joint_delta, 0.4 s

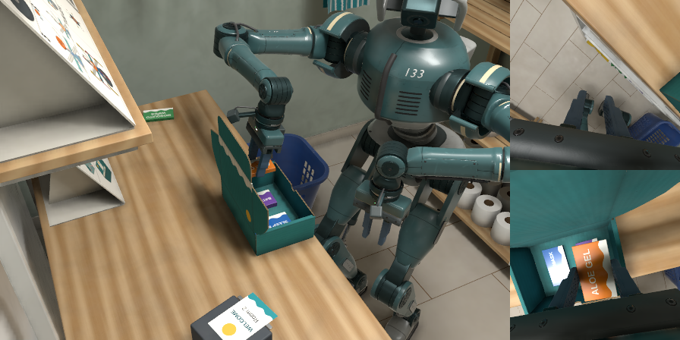R joints 101 34 -91 104 -94 94 -87, 476 -129 982, 21 -10 -97, -40 -92 1, 49. L joints 110 49 -110 115 -84 78 -108, 429 197 934, 8 0 -100, 15 -99 2, 28. Torso joints 344. Base. Camera 1215 624 1840, -54 -55 -64, -71 71 -2

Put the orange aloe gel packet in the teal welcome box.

R492480498477488487478494 L500500500500500500499500 B500500500
